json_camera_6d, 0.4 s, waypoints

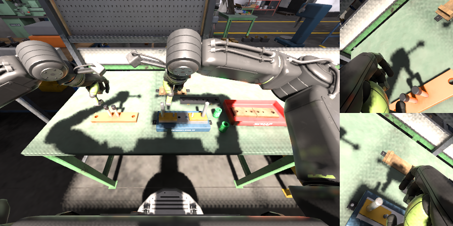R -9 -59 431, -11 67 73, 0 -73 68, 31, tips 16 15 107, 16 78 108, 6 43 74, -10 40 66, -21 39 59. L -267 -61 468, 0 67 74, 2 74 -67, 31, tips 16 -16 107, 16 -79 108, 6 -43 74, -10 -41 66, -22 -39 60. Base. Head 0 48. Camera 438, 0 -67 -74
{"right": {"position": [-0.009, -0.059, 0.431], "rotation": [-0.994, -0.075, -0.074, 0.004, -0.734, 0.679], "gripper": 0.031, "thumb": [0.016, 0.015, 0.107], "index": [0.016, 0.078, 0.108], "middle": [0.006, 0.043, 0.074], "ring": [-0.010, 0.040, 0.066], "little": [-0.021, 0.039, 0.059]}, "left": {"position": [-0.267, -0.061, 0.468], "rotation": [1.000, -0.009, 0.013, 0.015, 0.742, -0.671], "gripper": 0.031, "thumb": [0.016, -0.016, 0.107], "index": [0.016, -0.079, 0.108], "middle": [0.006, -0.043, 0.074], "ring": [-0.010, -0.041, 0.066], "little": [-0.022, -0.039, 0.060]}, "base": [0.000, 0.000, 0.000], "head": [0.002, 0.836]}

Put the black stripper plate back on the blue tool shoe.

{"right": {"position": [-0.009, -0.059, 0.431], "rotation": [-0.994, -0.077, -0.076, 0.006, -0.742, 0.671], "gripper": 0.095, "thumb": [0.016, -0.011, 0.124], "index": [0.020, 0.105, 0.125], "middle": [0.004, 0.098, 0.126], "ring": [-0.013, 0.091, 0.122], "little": [-0.026, 0.078, 0.106]}, "left": {"position": [-0.267, -0.061, 0.468], "rotation": [1.000, -0.009, 0.012, 0.015, 0.742, -0.671], "gripper": 0.031, "thumb": [0.016, -0.015, 0.108], "index": [0.016, -0.080, 0.108], "middle": [0.006, -0.043, 0.074], "ring": [-0.010, -0.041, 0.066], "little": [-0.022, -0.039, 0.060]}, "base": [0.000, 0.000, 0.000], "head": [0.001, 0.834]}
